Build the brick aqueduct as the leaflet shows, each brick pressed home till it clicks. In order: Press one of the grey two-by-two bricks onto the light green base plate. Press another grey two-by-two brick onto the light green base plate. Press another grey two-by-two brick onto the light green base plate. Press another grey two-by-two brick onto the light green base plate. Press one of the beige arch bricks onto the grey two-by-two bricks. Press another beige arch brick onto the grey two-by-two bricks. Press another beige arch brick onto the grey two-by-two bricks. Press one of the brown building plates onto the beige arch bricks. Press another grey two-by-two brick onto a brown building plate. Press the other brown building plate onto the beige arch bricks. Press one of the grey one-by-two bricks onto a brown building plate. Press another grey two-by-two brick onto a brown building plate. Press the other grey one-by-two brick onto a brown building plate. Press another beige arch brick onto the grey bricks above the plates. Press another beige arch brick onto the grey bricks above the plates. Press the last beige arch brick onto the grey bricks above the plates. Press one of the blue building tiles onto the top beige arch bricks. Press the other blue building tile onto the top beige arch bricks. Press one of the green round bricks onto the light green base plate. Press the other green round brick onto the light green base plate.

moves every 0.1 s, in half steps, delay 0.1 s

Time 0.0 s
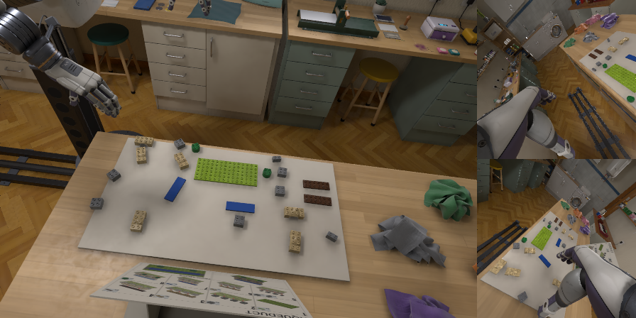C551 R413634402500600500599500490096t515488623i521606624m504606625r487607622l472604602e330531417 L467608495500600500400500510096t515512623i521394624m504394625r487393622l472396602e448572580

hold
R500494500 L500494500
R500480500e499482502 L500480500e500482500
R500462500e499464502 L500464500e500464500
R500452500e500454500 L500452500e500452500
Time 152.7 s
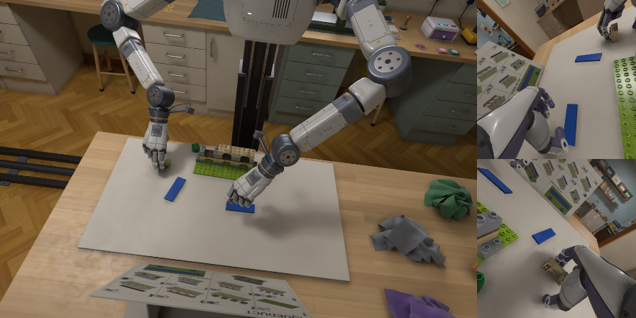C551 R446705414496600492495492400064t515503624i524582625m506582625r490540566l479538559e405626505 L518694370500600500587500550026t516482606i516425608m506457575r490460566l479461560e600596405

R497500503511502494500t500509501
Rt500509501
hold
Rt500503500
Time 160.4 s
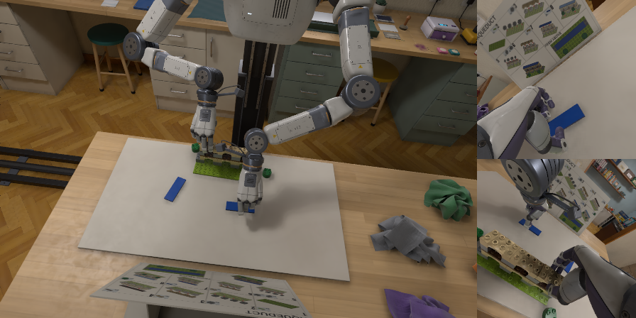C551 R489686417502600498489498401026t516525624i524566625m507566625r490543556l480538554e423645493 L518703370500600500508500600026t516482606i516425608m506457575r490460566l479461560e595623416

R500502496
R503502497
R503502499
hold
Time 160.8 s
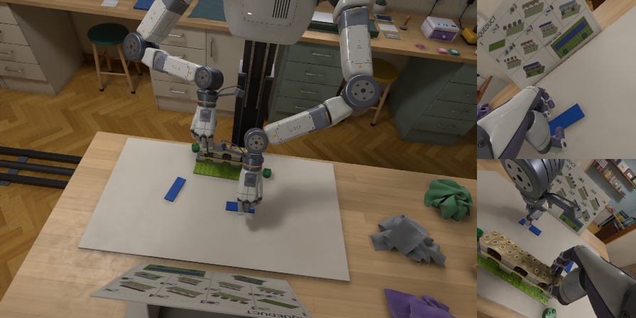C551 R489686417502600498488499401026t516525624i524566625m507566625r490543556l480538554e423645492 L518703370500600500508500600026t516482606i516425608m506457575r490460566l479461560e595623416

R500502500
hold
L500500500
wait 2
R500508500
R500512500
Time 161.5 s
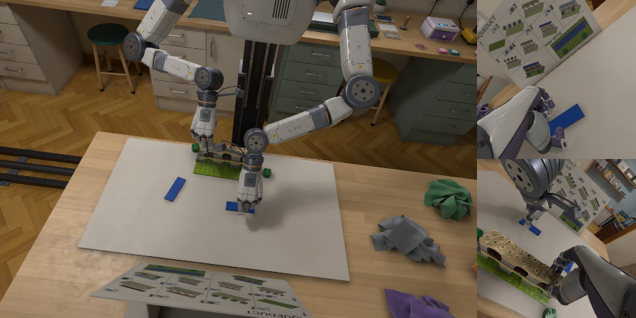C551 R489686417502600498489499401026t516525624i524566625m507566625r490543556l480538554e423645492 L518703370500600500508500600026t516482606i516425608m506457575r490460566l479461560e595623416

R500516500
R500520500
hold
hold
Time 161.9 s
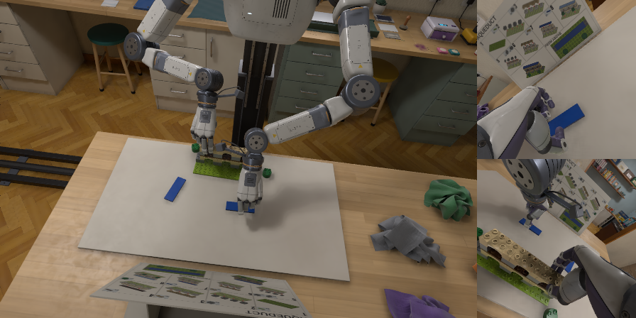C551 R489687417502600498489498401026t516525624i524566625m507565625r490543556l480538554e424645493 L518703370500600500508500600026t516482606i516425608m506457575r490460566l479461560e595623416

R500506500
R500500500
hold
hold
hold
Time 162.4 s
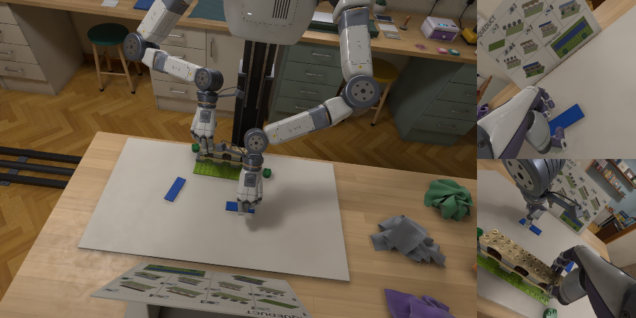C551 R489687417502600498489499401026t516525624i524566625m507565625r490543556l480538554e424646493 L518703370500600500508500600026t516482606i516425608m506457575r490460566l479461560e595623416

hold
R500502500
R500500500t501515496i499493498m499493497l500500501
Rt500501500i500500501m500499500l500500501
R500498500t500498500i500502500m500502500l501500500
Rt500496500i500504500m500504500l501500500e496496494
R500486500t500494500i500507500m500508500r500499502l500500501
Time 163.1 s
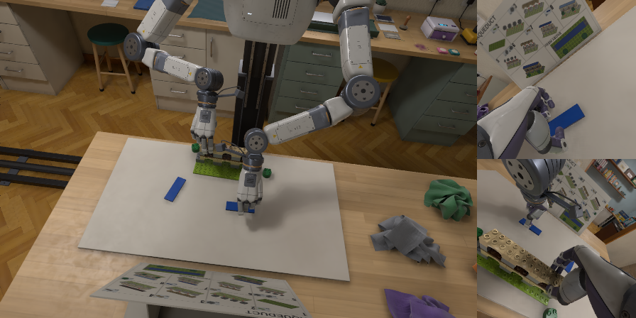C551 R489687417502600498489499401029t516523624i524567626m507567625r490543556l480538554e424646493 L518703370500600500508500600026t516482606i516425608m506457575r490460566l479461560e595623416

R498466499i500506500r500498506
R491456491500488500500t500498500r500498506l500501504
R477462474502468501500r500497504
R465478457502452501500t499501500m499500500r500499504l500500502
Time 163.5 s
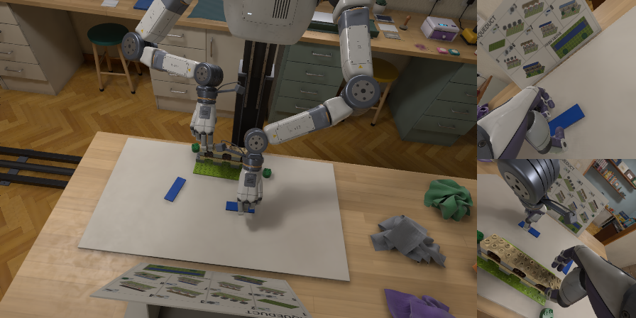C551 R488681416502600498491499400042t516518624i524574626m507575625r490541561l479538556e422644491 L518703370500600500508500600026t516482606i516425608m506457575r490460566l479461560e595623416

R457502450502444501500r500501503l500500501
R455518449500438500500r500501503l500500501 L500508500
R455524449500438500500 L499524502
R456526447500438500500l500501501 L501534503
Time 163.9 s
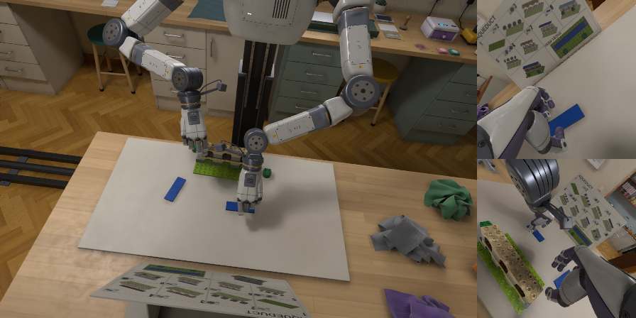C551 R480680407501600500528500404041t515519624i524575626m506575625r491540565l479538558e410631485 L518703370500600500508500600026t516482606i516425608m506457575r490460566l479461560e595624416

R454526446500438500500 L499534502
R452526445500438500500 L501526498
R452524445500438500500 L500518500
R456524447500438500500 L501510498
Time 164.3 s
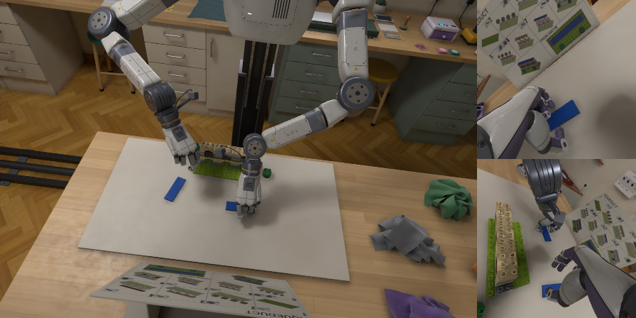C551 R471685397500600501566501425041t515519624i524575626m506575625r491540566l479539559e405621477 L518710370500600500509500600026t516482606i516425608m506457575r490460566l479461560e593627418

R462524449498440499500 L500504500
R470528460498450499500
R479532473498466499500
R488530488500482500500
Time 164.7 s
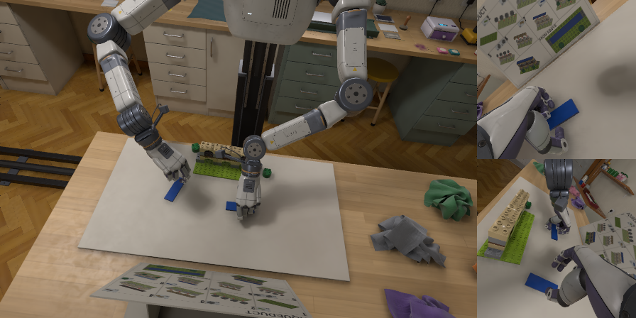C551 R463690387500600501590500456041t515519624i524575626m506575625r491540566l479539559e409621467 L518711370500600500509500600026t516482606i516425608m506457575r490460566l479461560e593627418

Li500499500
hold
hold
Lt501495500i501506500
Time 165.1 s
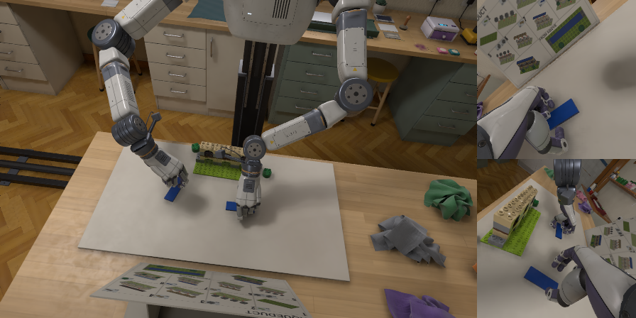C551 R462694385500600501593500464041t515519624i524575626m506575625r491540566l479539559e412623464 L518711370500600500509500600026t516482606i516425607m506457575r490460566l479461560e593627418

Lt500494500i500502500
Lt500497500i500503500m500500498r500500499l500500499
Lt500498499i500503499m500500497r500500497l500500497
Lm500500497
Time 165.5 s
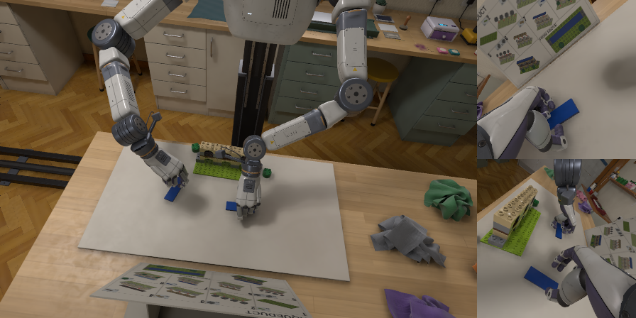C551 R462694385500600501593500463041t515519624i524575626m506575625r491540566l479539559e412623464 L518711370500600500508500600020t516477606i517428607m506457574r490460566l479461559e593627418

Lt500498499i500503499m500500497r500500497l501500497
Lt500497500i500503500m500500497r500500497l501499498
Li500504501m500500503r500500504l500500503
Lt501501501i500499501
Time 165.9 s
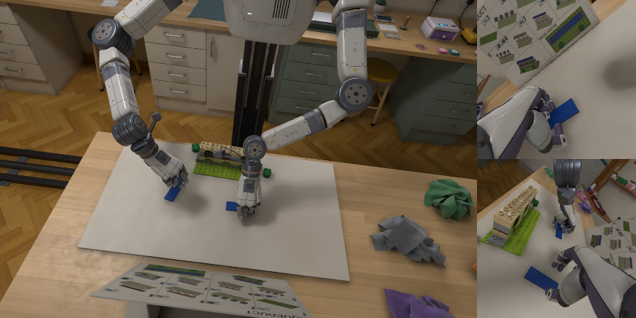C551 R462694385500600501593500463041t515519624i524575626m506575625r491540566l479539559e412623464 L518711370500600500508500600016t516475606i517432607m506457571r490460562l479460556e593627418

Lt500499500i500501500m500500502r500500503l500500502
Lt500498500i500502499m500500497r500500497l500500498
Lt500496499i500504499r500500497
L500500500i501504499m500500497r500500497l501500497
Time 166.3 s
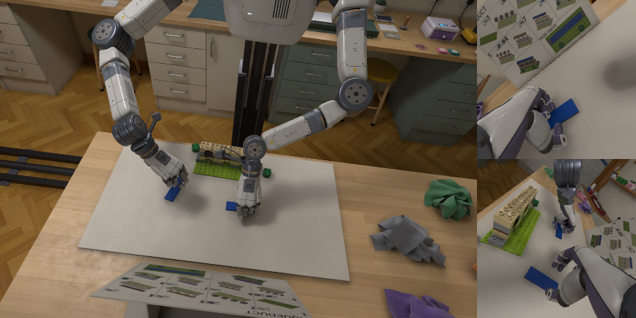C551 R462694385500600501593500463041t515519624i524575626m506575625r491540566l479539559e412623464 L518711370500600500508500600016t517475606i517432607m506457571r490460563l479461557e593627418

L500494500m500500497r500500497
L500486500t501496499m500500497l501499498
L500480500m500500497r500500497l500500498
L500478500m500500497l500500498
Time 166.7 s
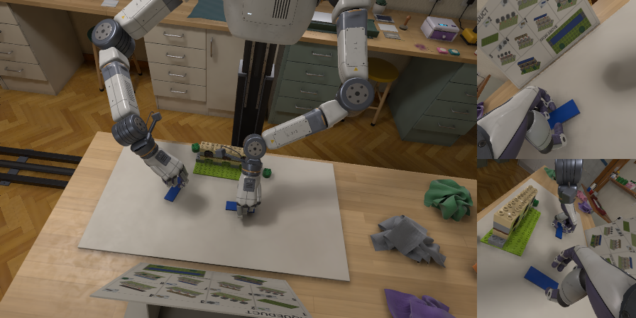C551 R462694385500600501593500463041t515519624i524575626m506575625r491540566l479539559e412623464 L518708370500600500509500600015t517474606i518432607m506457567r491460560l479460554e593626418

L501472498e505482489
L498468499m500499498r499499499l500499499
L500476500
hold
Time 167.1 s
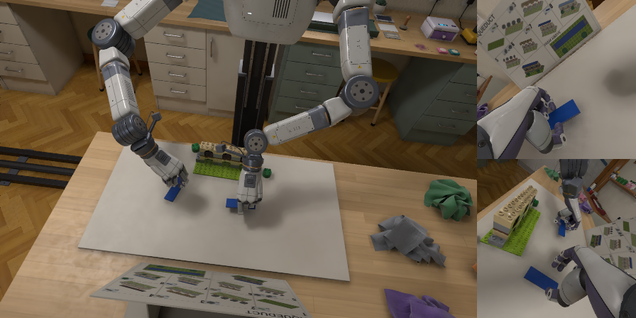C551 R462694385500600501593500463041t515519624i524575626m506575625r491540566l479539559e412623464 L518703370500600500508500600016t517474606i518432608m506456564r490459558l479460553e595623416

Lr500499499l500499499
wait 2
Ri499501500m500499500
Rt500493501i498509501m499490495
Rt500482501i496518501m499477480
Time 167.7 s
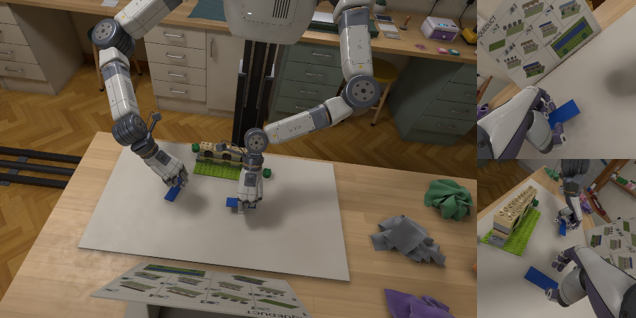C551 R462694385500600501593500463042t515517625i523577626m506572624r491540566l479539559e412623464 L518703370500600500508500600016t517474606i518432608m506455564r490459558l478459552e595623416

Rt500475499i495525499m500472461
Rt501478498i495521497m501481457
Rt500485498i495512497m501494473
Rm501499489
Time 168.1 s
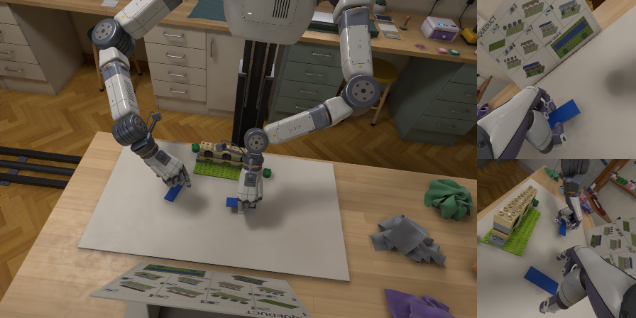C551 R462694385500600501593500463069t515490624i517604624m506544578r491540566l479539559e412623464 L518703370500600500508500600016t517474606i518432608m506455564r490459558l478459552e595623416

Rm500500497
Rt500499500
hold
hold
hold
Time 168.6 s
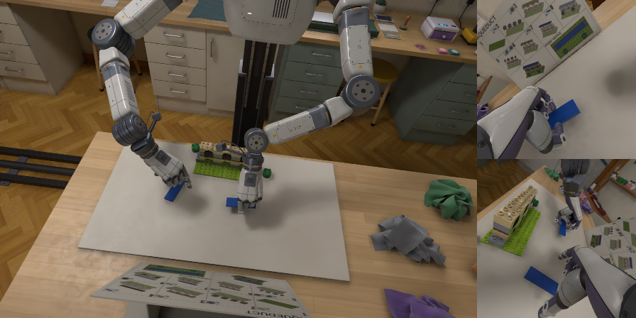C551 R462694385500600501593500463072t515487623i515605624m506544575r491540566l479539559e412623464 L518703370500600500508500600016t517474606i518432608m506455564r490459558l478459552e595623416

hold
hold
R501506498t500510502i500484501 L492492514
R501510498t500512502i500482498 L483482532
R500516500t500513501i500485494 L471468553501502503500
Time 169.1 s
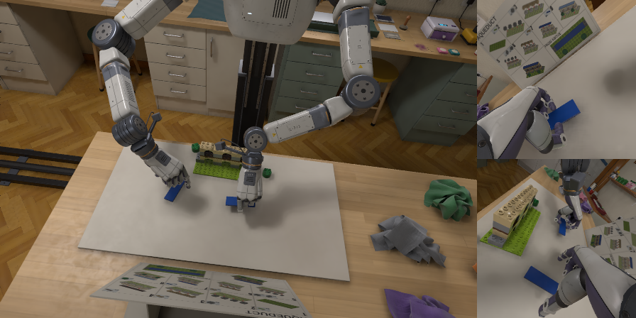C551 R462695385500600501593500463061t515493624i515595625m506544575r491540566l479539559e412623464 L517702372499600500508500600016t517474606i518432608m506455564r490459558l478459552e595623416

R499520502t500509497i501487483 L464460569e497498497
R499524502t500509492i501489486 L458454582503502503500e491496496
R500524500t500511485i500497492 L454450587503504503500e484498497
R500522500t501510485i500498498 L454450587503504503500e478502501
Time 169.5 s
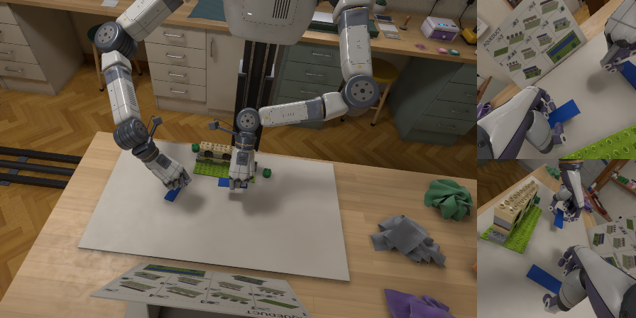C551 R462700385500600501593500463035t515510617i516577608m506544575r491540566l479539559e414625464 L508692388497600501510499599016t517474606i518432608m506455564r490459558l478459552e594623416

R500520500t500505495i500499499 L454450587501504503500e471504500
R500516500t500503503i501494498m500500498r499500499l500500499 L456450587501502503500e466504502
R500512500t500502498i500500499m500500499r499500500l500500501 L454452587501502503500e459506503
R500508500t500504497i500497499m500500499r500500499l500500499 L455464583503502503500e457510507
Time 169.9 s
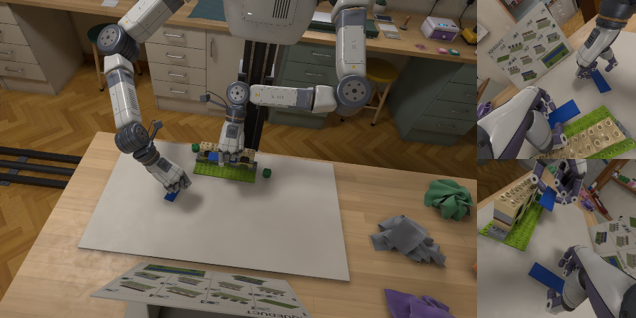C551 R462703385500600501593500463028t516516612i517574607m506544574r490540565l479539559e415627463 L500683404495600501512499599016t517474606i518432608m506456564r490459558l478459552e589624416

Rt500501495i499502501m500500501r500500501l500500501 L461480577503504503500e457514511
R500500500t500501498i500501501 L476506548
Rt500499500i500499500m500499500r500500501l501500500 L488526521
Rt500500499i500501500m500500501l501500500 L498526504
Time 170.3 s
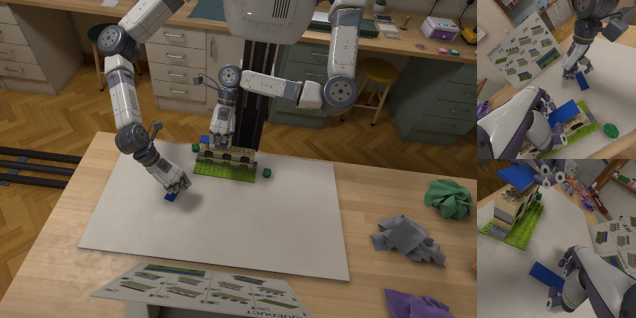C551 R462703385500600500593500463026t516518607i516575608m506544574r490540566l478539560e415627463 L493681417493600502514498599016t517474606i518432608m506456564r490459558l478459552e581626418

Ri500501500m501500500 Lt499497499r500499500
Rm500501500 L501502498
hold
hold
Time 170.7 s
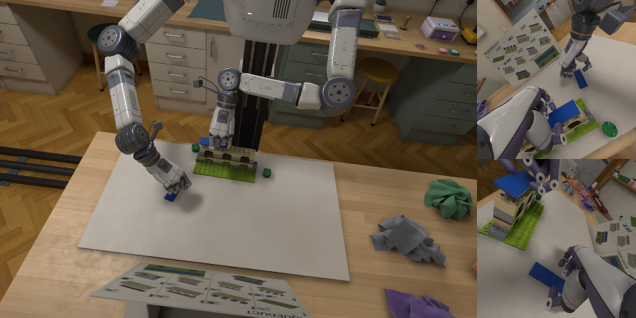C551 R462703385500600501593500463027t516518606i516575607m506544574r490540566l479539560e415627463 L493683417493600503514498599016t517474606i518432608m506456564r490458558l478459552e581628419

Rm500499500
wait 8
R500516500 L501508498501498503500
R500530500 L502516496501494503500
R502538501500498500500 L502518496
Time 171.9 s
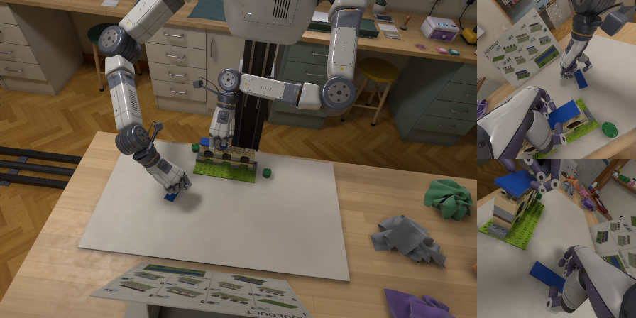C551 R462705385500600501593500463026t516518606i516575607m506543574r490540566l479539560e416627463 L493684416492600503513498599016t517474606i518432608m506456564r490458558l478459552e581628419

R501530498 L500512500
R500522500 L498508504
R500514500 L499506506
L498504504
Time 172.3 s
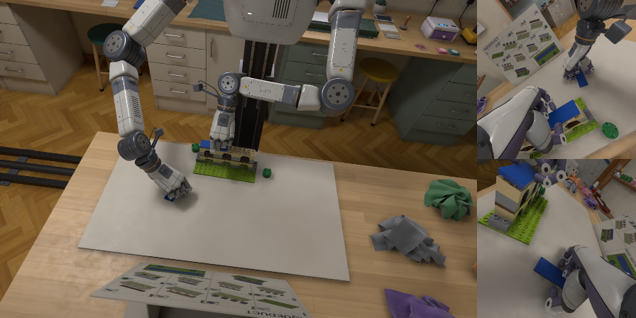C551 R462711385500600500593500464026t516518606i516575607m506543574r490540566l479539560e419631462 L493687417492600503511498599016t516474606i518432607m506456564r490458558l478459552e581630420

L497504501
L497502497
L500502496
Rt501500500 L503502497
Ll500501501
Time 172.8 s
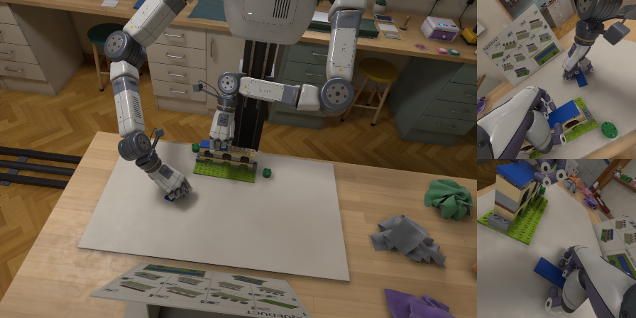C551 R462711385500600500593500464026t516518606i516575607m506543574r490540566l479539560e419631462 L493687417492600503511498599016t516474607i518432607m506456564r490458558l478459552e581630420

Ri500501501 L503502499
L500502500
Ll500501500
hold
Ri499502502
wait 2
Rt501511500i501490501
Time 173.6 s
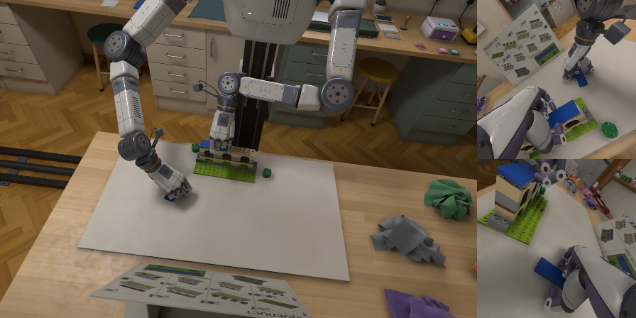C551 R462711385500600500593500464026t517518606i516575607m506543574r490540566l479539560e419631462 L493687417492600503511498599016t517474606i518432607m506456564r490458558l478460553e581630420

Rt499502500i500498500r500500499
Rt500503499i501496498m500500497r500500497l500500498
Rt500501499i501497498l500500497
Rm500500497r500500497
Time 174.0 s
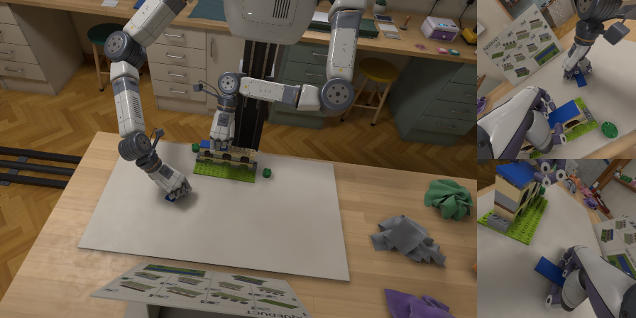C551 R462711385500600500593500464019t516523606i517571606m506543572r490540564l479539558e419631462 L493687417492600503511498599016t517474606i518432607m506456564r490458558l478460553e581630420

Rt500502500m500500497r500500497l501500497
Rt501503500i500498500m500500497r500500497
Rm500500497r500500497l501501498
R500498500i500497500m500500497r500501497l500501498
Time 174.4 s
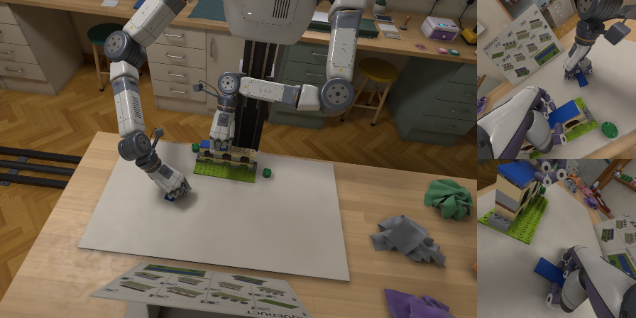C551 R462711385500600500593500464016t516525606i517568606m506543569r490540561l479539555e419631462 L493687417492600503511498599016t517474606i518432607m506456564r490458558l478460553e581630420

R500490500t500503500m500500497
R500482500i500497500m500501498l500501498
R501478498t500504499i500496499m500501498r499501499
R501476498l500501499
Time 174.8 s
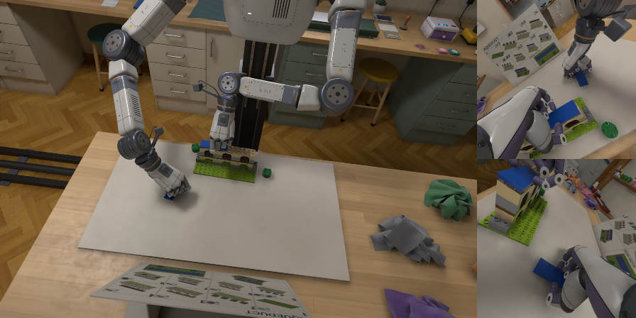C551 R462709385500600500593500464016t517525607i517568607m506544565r490541558l479541553e418630463 L493687417492600503511498599016t517474606i518432607m506456564r490458558l478460553e581630420

R498470499i501496499r500501499
R498470499
hold
hold
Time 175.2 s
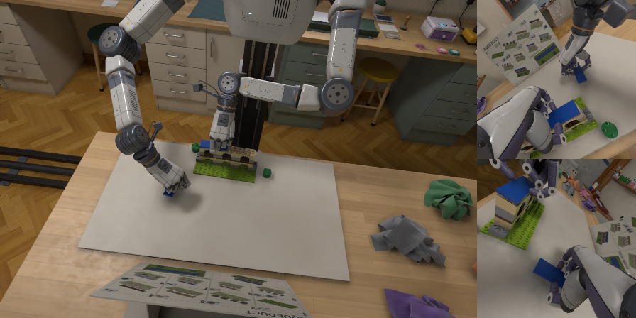C551 R462703385500600500593500464016t517525607i518568607m506544564r490542557l478541552e416628463 L493687417492600503511498599016t517474606i518432607m506456564r490458558l478460553e581630420

R500500500
hold
Lt500498499i500503499
Lt500499500i500501500
L500500500t500501500i500499500
Lt500504500i500497500
Lt500505500i500495500
L500500500497502492500m500500502r500501502l500500501
L499498502494506484500i499498500m500501505r500502503l501501504e473486492
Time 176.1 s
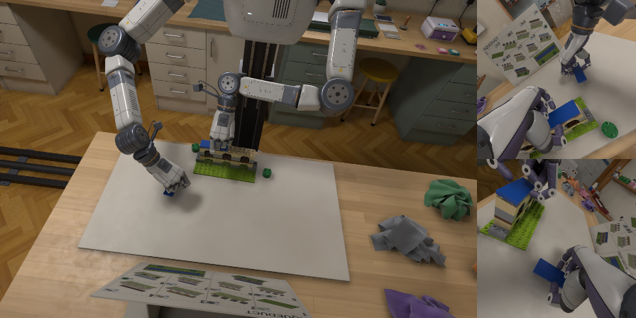C551 R462703385500600500593500464016t517525607i518568607m506544564r490542557l478541552e416627463 L494687417494600503512498599023t516479606i518428607m506456565r490458558l478460553e580630420

L497488501493504486500m500501507r500503504l501500503
L497480501m500500506r500502503l501500502
L500482500m500500505r500500502l500500502
Lr500500502l501501502
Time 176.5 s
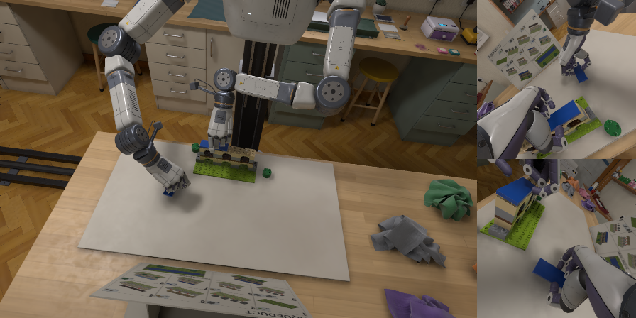C551 R462703385500600500593500464016t517525607i518568607m506544564r490542557l478541552e416628463 L493685417500600500513500599023t517479606i517427607m506456572r490461562l479461556e577628419

Lr500500502l500500502
Lr500500502l500500502
hold
L500502500t501488500i501511501r500499502
Lt500497499i500503499r500499501
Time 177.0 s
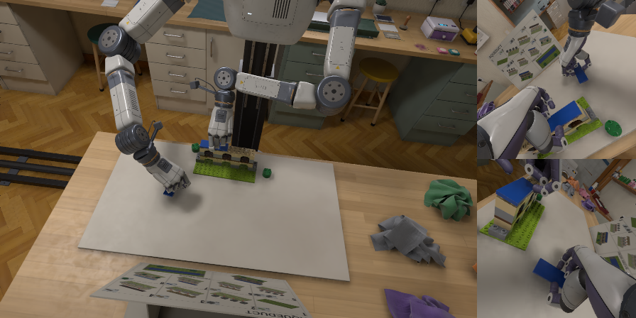C551 R462703385500600500593500464016t517525607i518568607m506544564r490542557l478541552e416628463 L494684417500600500513500599023t517479606i517427607m506457574r490461565l478461559e577627419

L500504500t500497500i500503500
L500504500t500496500i500501500
Lt500499499i501507498m500500499r500500499l501500499
Lt501500500i501504500m500500501r500500501l501500500
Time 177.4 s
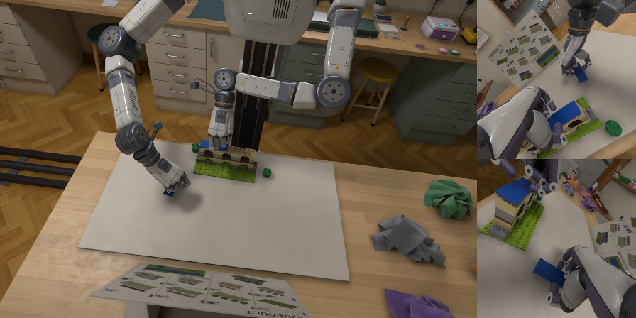C551 R462703385500600500593500464016t517525607i518568607m506544564r490542557l478541552e416628463 L494685417500600500513500599014t517473607i517433608m506457574r490460566l478461559e577628419

Lt501498500i501504500m500500501r500500501
Li500502501l500500501
Lt500496500
L500502500t500499499i500502499
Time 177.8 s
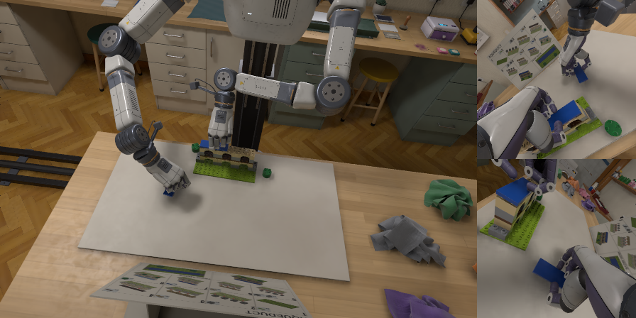C551 R462703385500600500593500464016t517525607i518568607m506544564r490542557l478541552e416628463 L494685417500600500513500599008t518470606i518438608m506457574r490460566l479461559e577628419

Lt500498500i500501500
L500506500t500498499i500503499m500500499r500500499l500500499
L500514500t500499501i500500501m500499500r499500500l500499500
L499524502l501500500
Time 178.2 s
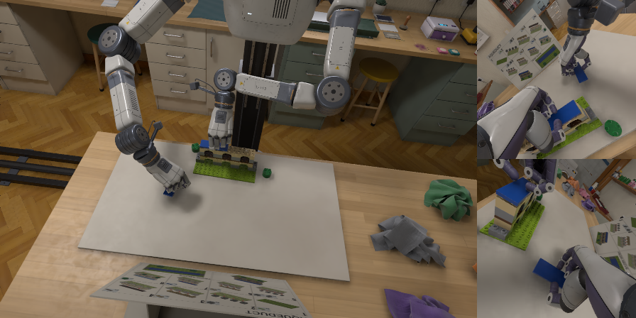C551 R462703385500600500593500464016t517525607i518568607m506544564r490542557l478541552e416628463 L494685417500600500513500599005t518468606i518440607m506457574r490460566l479461560e577628419

L500530504l500500501
L500538504i499498501
L501544503
L501542503m500501500r501500500
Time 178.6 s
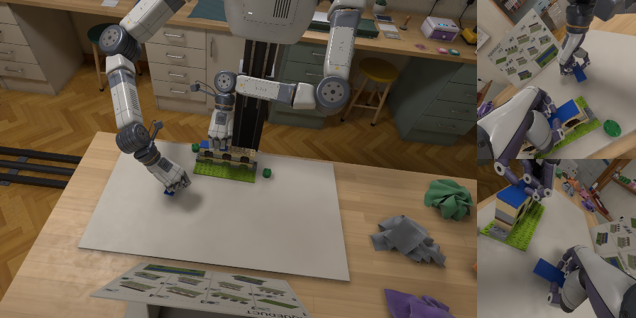C551 R462703385500600500593500464016t517525607i518568607m506544564r490542557l478541552e416627463 L493687417499600499513502599004t517466604i518439606m506456574r490460566l478461560e577629420

L503544503t501501502l501500499
L503546503t501498502i500501502m500500497r500500497l501500498
L502546501504502495500t501496501i500504501m500500497l501500497e498508505
L501546503t501496501i500505501m500500497r500500497
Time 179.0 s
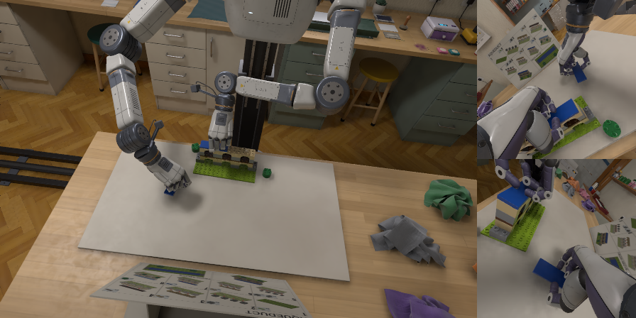C551 R462703386500600500593500464016t517525607i518568607m506544564r490542557l478541552e416628463 L493688417498600498513503599002t517464602i519439604m506457574r490460566l479461559e577630421

L503538503t501497502m500500497r500500497l501500497
L502510505m500500497r500500497
L502482505i500503504m500500497r500500497l500500498
L500478504m500500497r500500497l500500498
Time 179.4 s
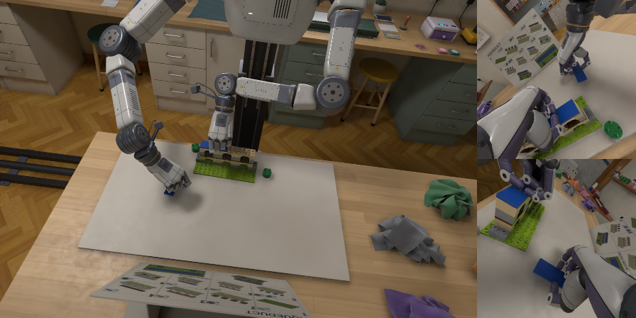C551 R462703385500600500593500464016t517525607i518568607m506544564r490542557l478541552e416628463 L493688416499600499513501599000t518459602i519442603m506456569r490460561l479461555e578629420

Lt500508504i499496504m500500503r500500502l500500502
Li499495503
Lr500500503
Lm500500502r500500502l500500502
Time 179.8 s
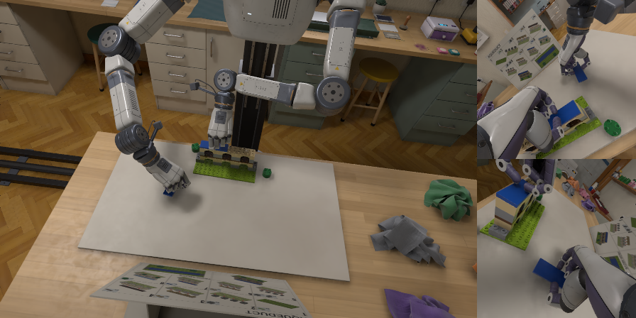C551 R462703385500600500593500464016t517525607i518568607m506544564r490542557l478541552e416628463 L494685417500600500514500599002t518465606i518440608m506457570r490460562l479461556e577629420

R500492500 L505496498500502500500t499512500i499489500m500500502r500500502
R500472500 L520488496500506500500t498513500i498487500m500500502r500500502l500500502e524484487
R511448505500508500500 L545484492500514500500t499511500m500500502r500500502l500500502e554476478
R531430514500520500500 L574490488500524500500e590468475
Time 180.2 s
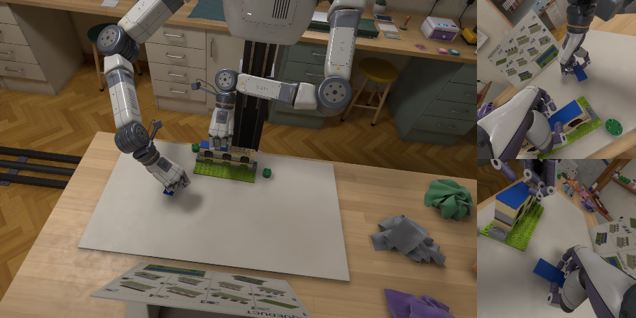C551 R462701385500600500593500464016t517525607i518568607m506544564r490542557l478541552e415626464 L495685416500600500515500599018t517476607i517430608m506457573r490460565l479461558e579627419

R552434526501536503500 L596496482500532500500t500502500e619464480
R570454534504548502500 L604500479500534500500e631456487
R580472541504554500500 L606500480500536500500e632450499
R586478542503558499500 L608502481502536501500e634444511
